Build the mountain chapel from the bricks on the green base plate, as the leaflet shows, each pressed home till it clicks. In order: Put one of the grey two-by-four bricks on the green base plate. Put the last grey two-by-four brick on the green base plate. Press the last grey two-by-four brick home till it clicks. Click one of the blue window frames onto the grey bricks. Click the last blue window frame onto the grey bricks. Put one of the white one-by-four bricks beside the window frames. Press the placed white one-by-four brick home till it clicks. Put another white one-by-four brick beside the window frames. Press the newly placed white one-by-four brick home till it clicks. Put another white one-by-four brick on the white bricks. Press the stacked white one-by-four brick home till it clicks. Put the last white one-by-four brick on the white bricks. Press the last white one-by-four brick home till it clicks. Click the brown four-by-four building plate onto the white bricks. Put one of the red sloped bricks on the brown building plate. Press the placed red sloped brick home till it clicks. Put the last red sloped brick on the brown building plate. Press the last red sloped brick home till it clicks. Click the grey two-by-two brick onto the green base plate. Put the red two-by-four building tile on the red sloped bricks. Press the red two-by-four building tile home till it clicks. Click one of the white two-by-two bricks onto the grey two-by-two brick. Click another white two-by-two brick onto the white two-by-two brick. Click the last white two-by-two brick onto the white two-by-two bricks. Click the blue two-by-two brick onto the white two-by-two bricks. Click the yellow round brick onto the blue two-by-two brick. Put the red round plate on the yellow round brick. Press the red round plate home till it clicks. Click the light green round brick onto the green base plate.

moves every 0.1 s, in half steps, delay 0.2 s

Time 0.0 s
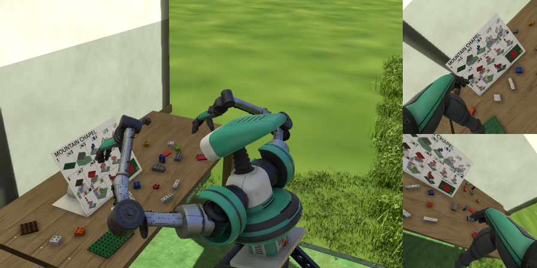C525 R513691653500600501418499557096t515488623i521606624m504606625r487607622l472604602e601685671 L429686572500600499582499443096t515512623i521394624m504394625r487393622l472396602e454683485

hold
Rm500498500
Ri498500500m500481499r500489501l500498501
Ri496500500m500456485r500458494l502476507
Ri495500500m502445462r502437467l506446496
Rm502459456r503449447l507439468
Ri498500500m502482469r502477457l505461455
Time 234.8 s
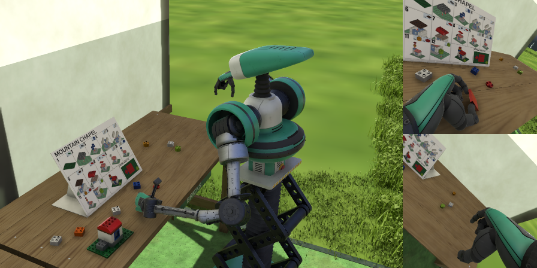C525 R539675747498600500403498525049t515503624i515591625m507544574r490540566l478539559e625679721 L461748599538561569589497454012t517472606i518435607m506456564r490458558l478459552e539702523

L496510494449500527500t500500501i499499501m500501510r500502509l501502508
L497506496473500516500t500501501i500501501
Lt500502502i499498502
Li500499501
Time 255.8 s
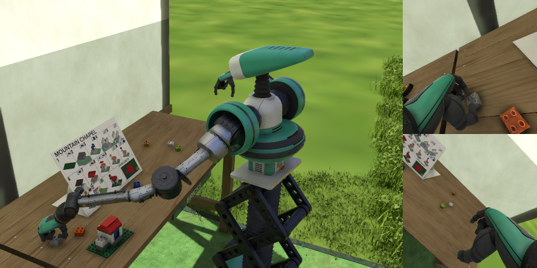C525 R539675747498600500403498525049t515503624i515591625m507544574r490540566l478539559e625679721 L376750537502599510599499490013t518473606i518434608m506456574r490460566l478461560e480682534

L500502500i501505500
Lt500502499i500501499
L500502500t500499498i501504498m500500498r500500499l500500499
Lt501495498i501506497m500500497r500500497l501500497
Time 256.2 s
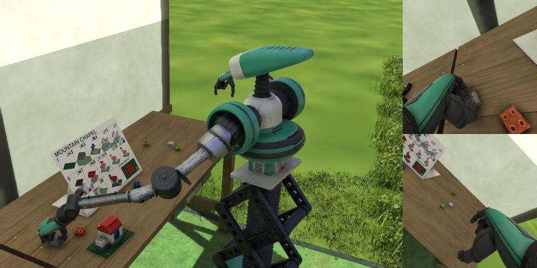C525 R539675747498600500403498525049t515503624i515591625m507544574r490540566l478539559e625679721 L376751537502599510599499490008t518469607i518437608m506456574r490460566l479461560e480683535

Lt500494498m500500497
Lt500493497i501507497m500500497r500500497
L500500500i501508496m500500497r500500497l501500498
L500482500t501492497i502509496m500500497l500500498
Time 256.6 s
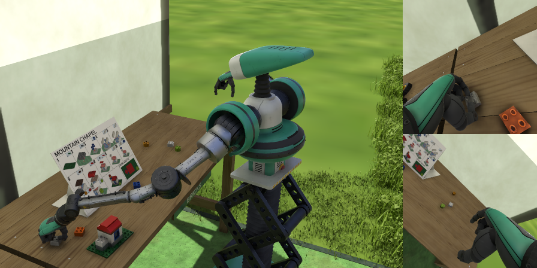C525 R539675747498600500403498525049t515503624i515591625m507544574r490540566l478539559e625679721 L376752537502599510599499490008t518470606i518438608m506456572r490460564l479461558e480683535

L504454497500502500500m500500497r500500497l500500498
L518428477500508500500m500500497r500500497l500500498
L537418451500516500500
L557434436500522500500t500492496m500500497r500499498l500499498e550474433
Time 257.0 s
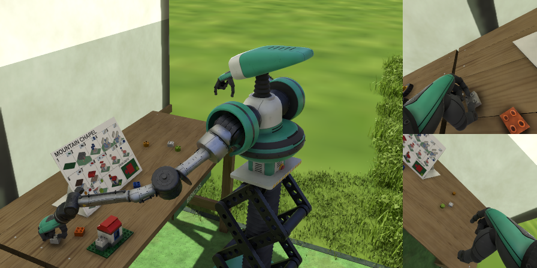C525 R539675747498600500403498525049t515503624i515591625m507544574r490540566l478539559e625680721 L376749537502599510599499490007t518470607i518438608m506456568r490460561l479461555e481681533

L574464429502526501500e561496443
L591490439503528499500e574522456
L610498470501530498500m500499498r499499499l500499499e593544463
L623498502501530498500e608550470
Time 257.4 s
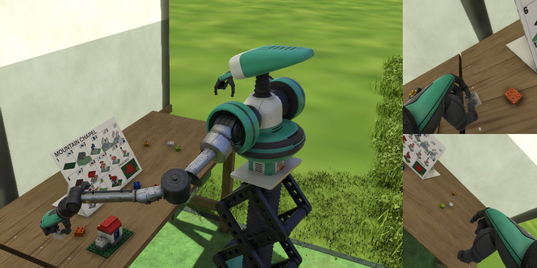C525 R539675747498600500403498525049t515503624i515591625m507544574r490540566l478539559e625679721 L387735525503600509597499476007t518470607i519438608m507456564r490460558l479460553e491677519

L625500527501526498500
L606502538500522500500r500499499l500499499
L573514533501514498500
L540522519
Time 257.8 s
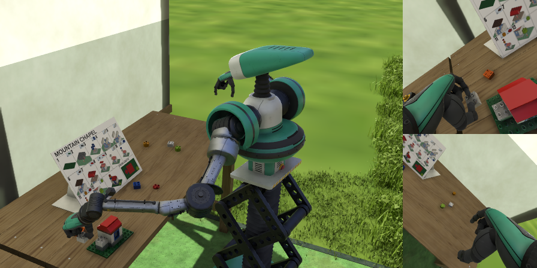C525 R539675747498600500403498525049t515503624i515591625m507544574r490540566l478539559e625679721 L407735523505599509591499459008t518470607i519438608m507455563r490459557l478459552e511686513

L515516510501502498500
L505508503t500495497i500506497r500499499
Lt500497498i500504498m500500501r500499500
Ll501501501
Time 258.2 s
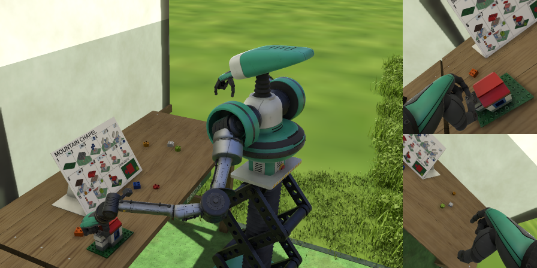C525 R539675747498600500403498525049t515503624i515591625m507544574r490540566l478539559e625679721 L420737528506599509588499452008t518470607i519438608m507455563r490458556l478458551e521689512

L499500502501500498500m500500502r500500501
L501500507501502498500t500496498i501505498
L502500510499502497500
L504502506
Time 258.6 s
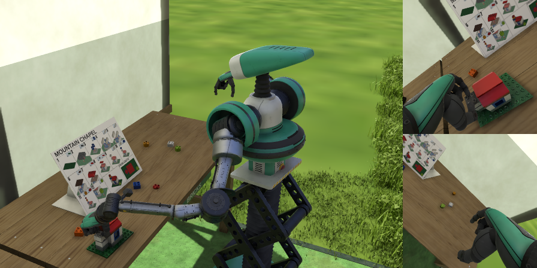C525 R539675747498600501403498525049t515503624i515591625m507544574r490540566l478539559e625679721 L420738528506599509588499452008t518469607i518438608m506455563r490457556l478458551e520689512

L502504501
L502508501
L500510500m500500499
L500512500
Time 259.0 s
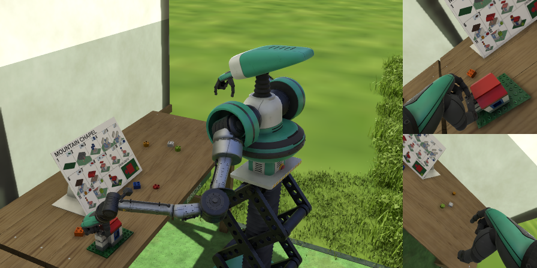C525 R539675747498600500403498525049t515503624i515591625m507544574r490540566l478539559e625679721 L421738530507599508587498451008t518469607i518438608m506455565r490458557l479459552e520689512

L501516498t500495497i501506497
L504520497m500500499r500499499l500499499
L502524496t500494497i501507497
L502524496t500493497i501509497
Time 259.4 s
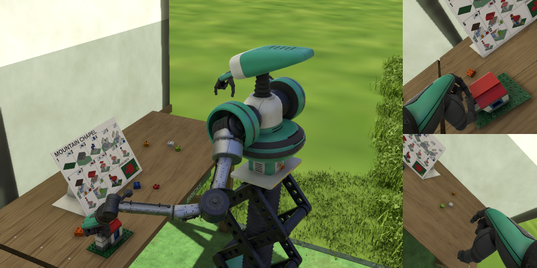C525 R539675747498600500403498525049t515503624i515591625m507544574r490540566l478539559e625679721 L421739530507599509587498451008t518469606i518438608m506455564r490458557l479459552e520690513

L504526497
hold
hold
L502518496
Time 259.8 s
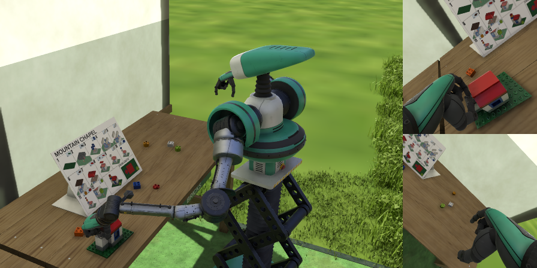C525 R540675747498600500403498525049t515503624i515591625m507544574r490540566l478539559e625679721 L421740530506599509587499451008t518469606i518437607m507455563r490457556l478458551e520690513

L501510498t500494498i501507498
L500502500t500498499i500503499
L500496500t500501500i500499500
L500494500t500502500
L500490500t500503500i500497500
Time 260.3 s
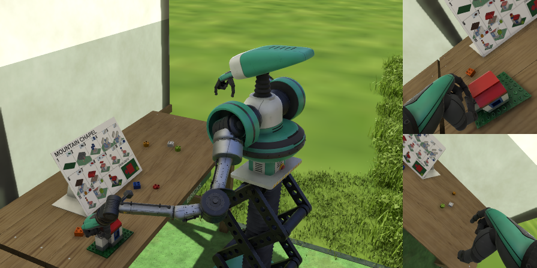C525 R539675747498600500403498525049t515503624i515591625m507544574r490540566l478539559e625679721 L421740530507599509587498451008t518469606i518437607m507455563r490457556l478458551e520690513

L499466502m500500501r500501501l500500501
L495440506500502500500i500497500m500501505r500502503l500502503
L478420527499508502500m500502507r500503504l501503504e473470487
L462418553499514502500t499501500m500501507r500501506l500501504
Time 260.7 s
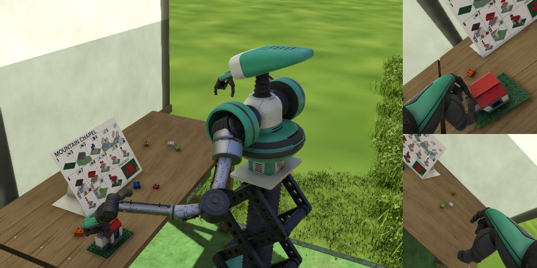C525 R539675747498600500403498525049t515503624i515591625m507544574r490540566l478539559e625679721 L421739530507599508587498451011t518472606i518435607m507455563r490457556l478458551e520689512

L453442588497516501500m500500506r500501505l500500502
L458474615497518501500r500501503l500500502
L484494630496522503500r500500502l500500502
L516498634497524505500m500500501r500500502e473488505
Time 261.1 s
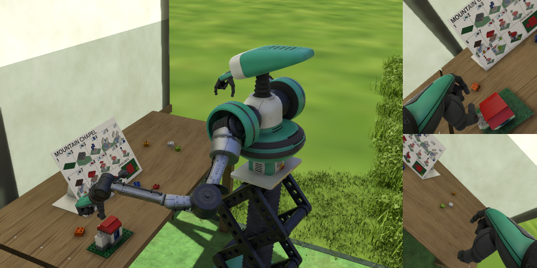C525 R539675747498600501403498525049t515503624i515591625m507544574r490540566l478539559e625679721 L414723540507600507583498444013t517473606i518433607m507457571r490459563l478460556e512683511

L542500635497524505500l500500502e486492502
L556500633498524504500r500500502l501501502e488492501
L564500630498524504500e485492504
L566500627498524504500e478488505
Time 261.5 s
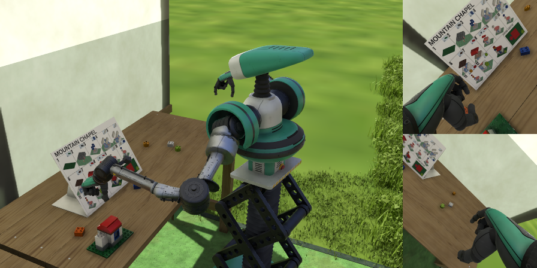C525 R539675747498600501403498525049t515503624i515591625m507544574r490540566l478539559e625679721 L414722563506600503575498433013t517473606i518433607m507457574r490460565l478460558e504680512

L567502625498522504500e466482510
L567506625500522504500e458476513
L563514619501520503500
L557524603501516503500
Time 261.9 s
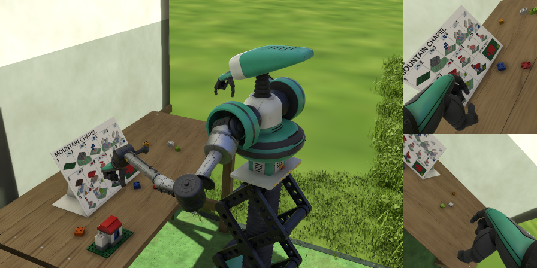C525 R539675747498600501403498525049t515503624i515591625m507544574r490540566l478539559e625680721 L426722589503600500562498422013t517473606i518433607m507457574r490460566l479461559e499677513

L539534572501510503500
L524538543502506501500
L510528520
hold
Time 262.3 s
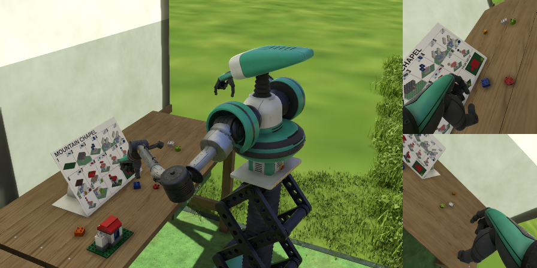C525 R539675747498600501403498525049t515503624i515591625m507544574r490540566l478539559e625679721 L439727613501600498552498414013t517473606i518433607m507457574r490460566l479461559e490673518

hold
hold
B503498498
B510492491
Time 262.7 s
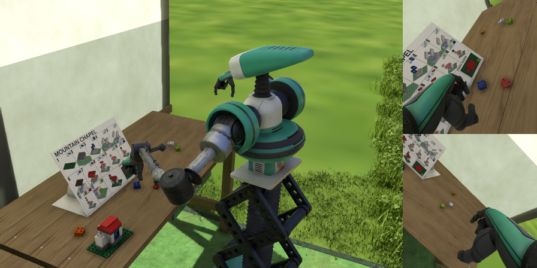C525 R539675747498600501403498525049t515503624i515591625m507544574r490540566l478539559e625679721 L441730615501600499551499414013t517473606i518433607m507457574r490460566l479461559e490676520

B520483483
B529475475
B534470470
B535469469
